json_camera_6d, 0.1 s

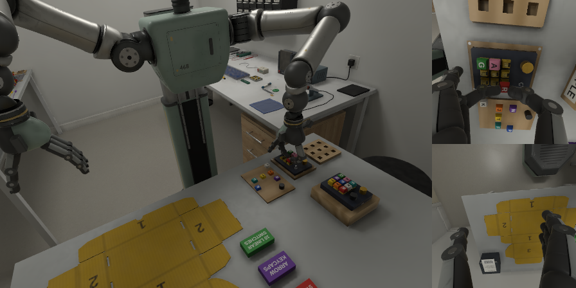R -393 72 570, 10 82 57, 88 -34 33, 126, tips 0 -75 145, 23 74 147, 0 74 147, -23 74 147. L 267 55 871, 10 82 56, 46 46 -76, 9, tips 0 15 129, 23 -78 145, 0 -12 131, -23 -86 142. Base. Camera 603, -10 -82 -56
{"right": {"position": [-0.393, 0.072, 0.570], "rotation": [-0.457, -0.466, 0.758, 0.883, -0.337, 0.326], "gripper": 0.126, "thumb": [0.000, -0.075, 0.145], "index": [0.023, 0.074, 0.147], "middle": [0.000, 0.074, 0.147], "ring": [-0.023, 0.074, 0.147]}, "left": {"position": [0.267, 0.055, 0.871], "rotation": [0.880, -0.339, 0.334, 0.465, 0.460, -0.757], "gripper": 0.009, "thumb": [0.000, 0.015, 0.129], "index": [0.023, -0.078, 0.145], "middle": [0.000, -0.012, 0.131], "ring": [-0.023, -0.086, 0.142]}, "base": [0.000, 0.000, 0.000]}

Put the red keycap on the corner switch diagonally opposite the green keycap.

{"right": {"position": [-0.393, 0.072, 0.570], "rotation": [-0.457, -0.465, 0.758, 0.883, -0.336, 0.327], "gripper": 0.126, "thumb": [0.000, -0.075, 0.145], "index": [0.023, 0.074, 0.147], "middle": [0.000, 0.074, 0.147], "ring": [-0.023, 0.074, 0.147]}, "left": {"position": [0.268, 0.056, 0.872], "rotation": [0.876, -0.339, 0.343, 0.472, 0.452, -0.757], "gripper": 0.000, "thumb": [0.000, 0.008, 0.125], "index": [0.023, -0.078, 0.145], "middle": [0.000, -0.002, 0.124], "ring": [-0.023, -0.086, 0.142]}, "base": [0.000, 0.000, 0.000]}
